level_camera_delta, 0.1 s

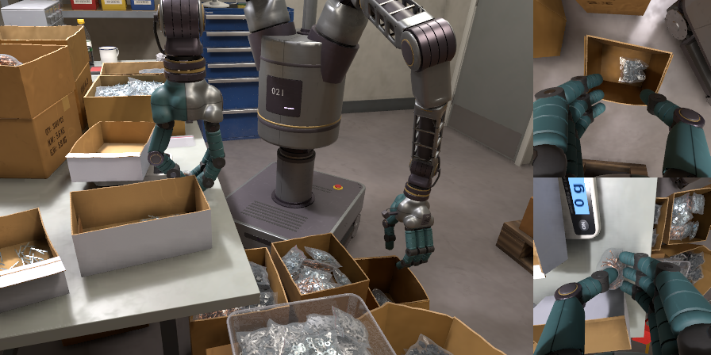R -158 443 831, 1 100 0, 98 0 21, 8, tips 0 -24 229, 37 6 233, 0 13 234, -37 6 232. L 516 914 1187, -7 100 -5, -36 2 93, 80, tips 0 55 232, 37 -53 234, 0 -53 234, -37 -53 234. Camera 1239, 2 46 89, 100 -3 0

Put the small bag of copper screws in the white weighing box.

R501462500500500500492t500513496i500493497m500488496r500494498 L500500500500500500499t500500500i500500500m500500500r500500500
